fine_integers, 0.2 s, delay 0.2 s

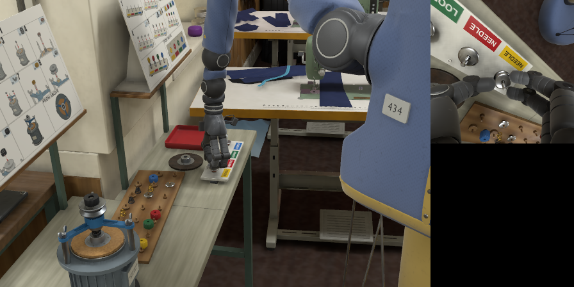R 47 -781 42, 13 10 -99, 29 95 14, 20, tips 0 -23 158, 15 21 160, -15 18 160. Base. Camera 1063 538 936, -55 -71 -44, -78 63 -4
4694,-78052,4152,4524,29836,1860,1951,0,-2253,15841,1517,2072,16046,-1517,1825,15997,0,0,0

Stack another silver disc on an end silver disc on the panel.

4690,-78037,3528,4525,29831,1830,1808,0,-2236,15815,1517,2081,15996,-1517,1830,16003,-2,-2,-3
